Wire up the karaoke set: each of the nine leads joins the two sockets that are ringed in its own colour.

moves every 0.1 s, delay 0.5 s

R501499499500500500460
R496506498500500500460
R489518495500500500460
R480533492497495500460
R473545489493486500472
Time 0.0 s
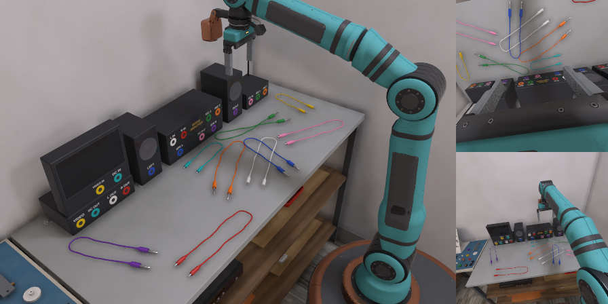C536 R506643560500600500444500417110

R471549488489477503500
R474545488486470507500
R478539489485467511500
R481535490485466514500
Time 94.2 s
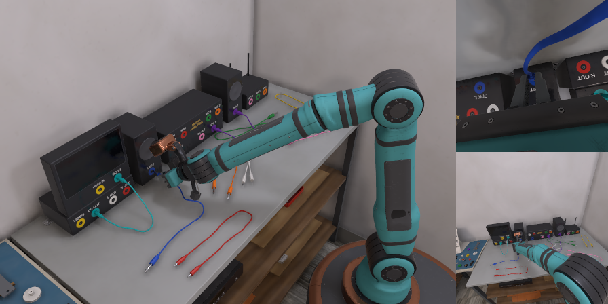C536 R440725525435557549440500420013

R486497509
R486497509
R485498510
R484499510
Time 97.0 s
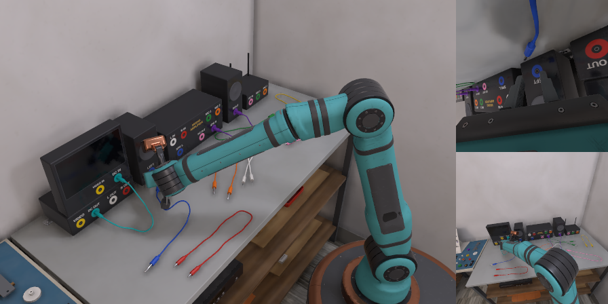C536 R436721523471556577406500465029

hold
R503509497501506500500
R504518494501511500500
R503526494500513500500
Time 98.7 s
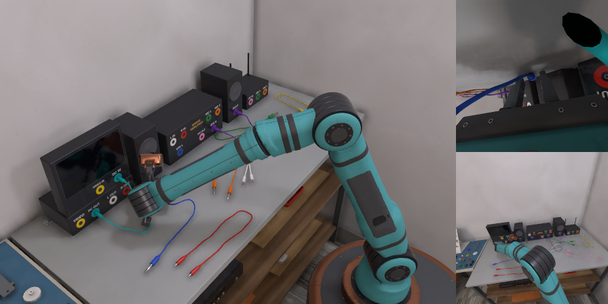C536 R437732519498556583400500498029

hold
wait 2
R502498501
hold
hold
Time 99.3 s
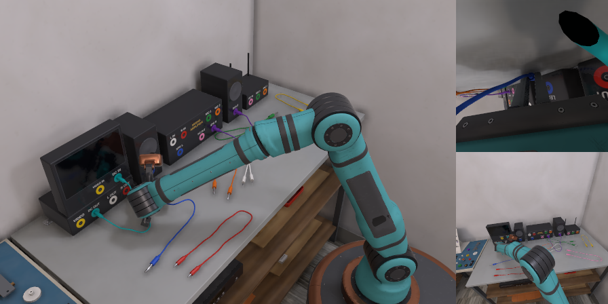C536 R437732518499556583400500498012

hold
R501487496
R501475491500498500500
R502461486500491500500
R503454484500482500500
R505453484500474500500
R508457487499468501500
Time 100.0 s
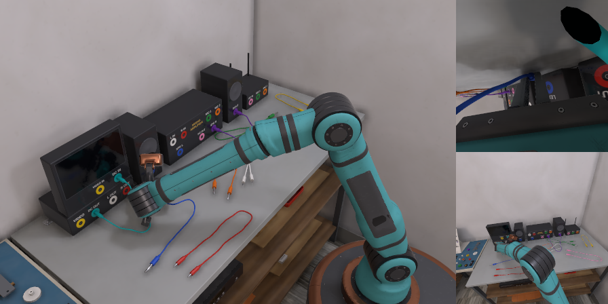C536 R437732519499556583400500498012

R515465492499464501500
R522474498499462501500
R527487506499462500500
R528499512499463500500
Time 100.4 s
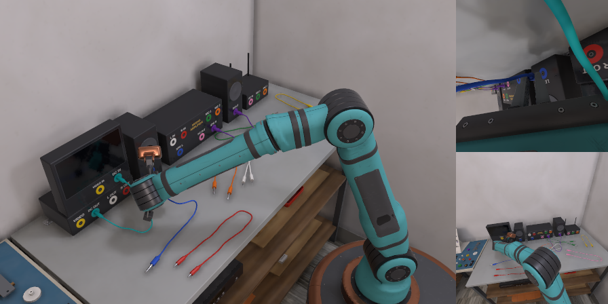C536 R437720514489556582401501487012

R520511519499468500500
R510518522500474500500
R498520522500484500500
R491517518
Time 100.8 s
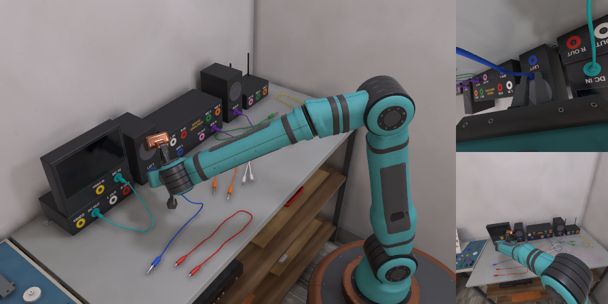C536 R442710512458556572414500450012

R491511512
hold
hold
hold
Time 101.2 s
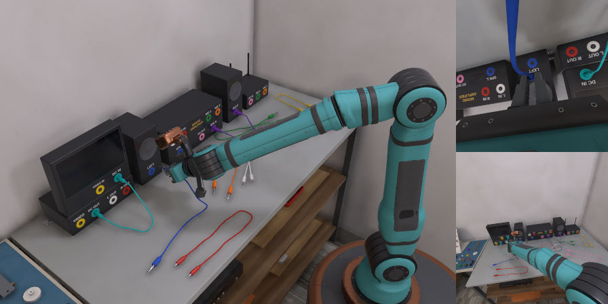C536 R447713518437557553436500423012

hold
R500506501
R498512503500500501500
R496518504
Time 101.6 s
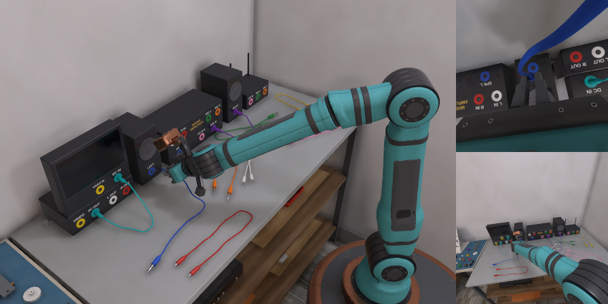C536 R444717522435557550439501421012

R494519505
R493515506
R492510508
R493504508
R494500507500500501500
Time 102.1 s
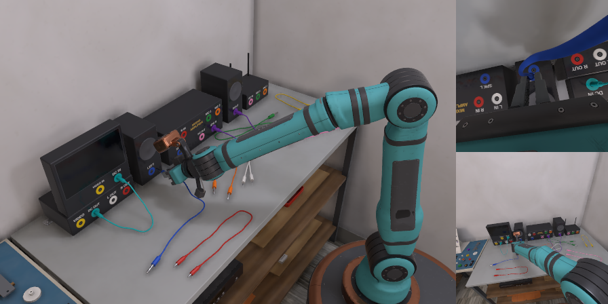C536 R444720522435556550439500421011

R494499506
R494499506
R493499506
R492499507
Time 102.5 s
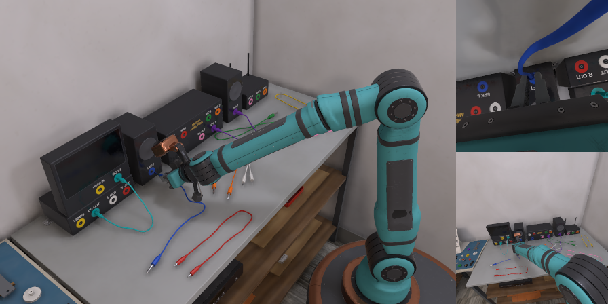C536 R441725524434556550439500421011

R492498507
R492499507500500500500
R493498507
R493498507
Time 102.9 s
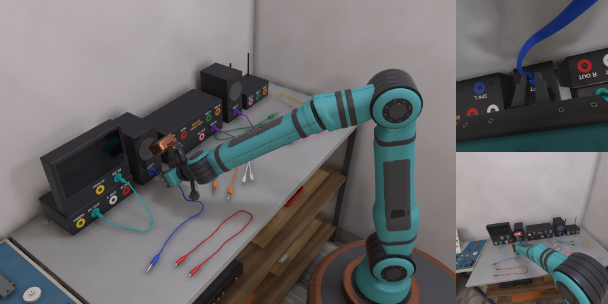C536 R439725526434556550439500421011

R493499506
R493499506
R493499507
R493499507
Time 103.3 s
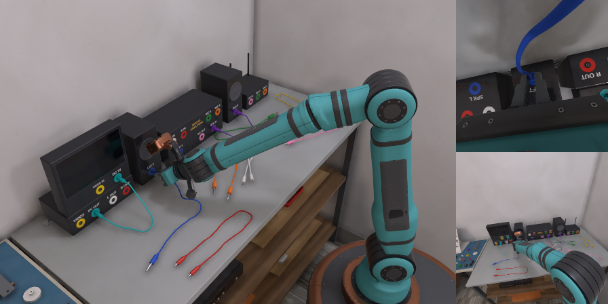C536 R436725528434556550439500420012

R492500507
R491500508
R492500507
R493500507
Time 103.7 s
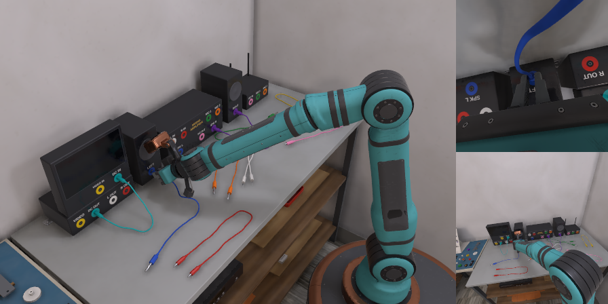C536 R434725530434556550439500421011

hold
hold
R496499504
R499499502
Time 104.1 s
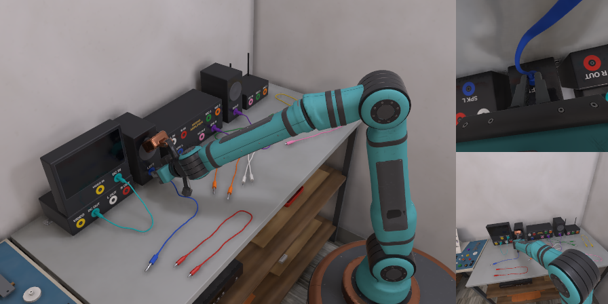C536 R433725530435557550439500421012

R501498501
R502498500
hold
hold
R502498501500500500517
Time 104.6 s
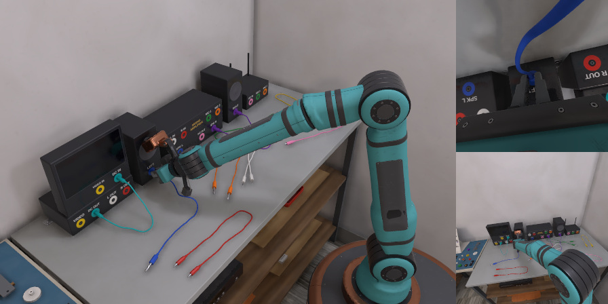C536 R433725530435557550439500421012

hold
hold
hold
R502496499
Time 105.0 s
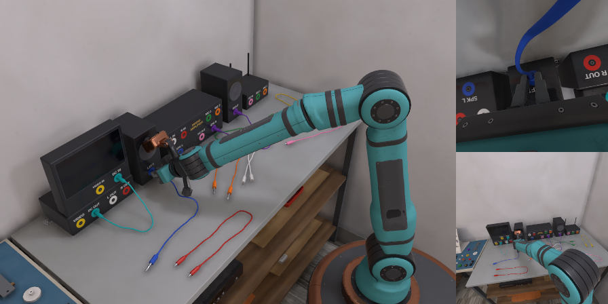C536 R433725531434556550439500420012

R507487495
R512476489
R517466475502496498500
R519463462504493495500
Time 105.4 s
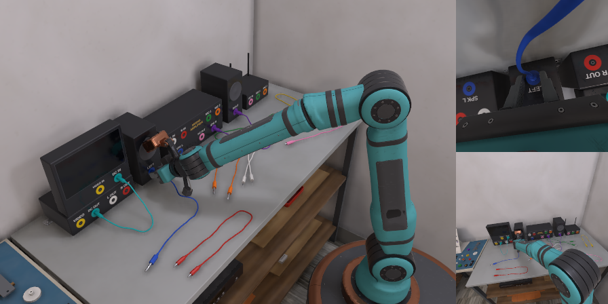C536 R433725531434556550439500420029

R517469454505488489500
R513479453505486484500
R508489456504483480500
R505495458503481479500
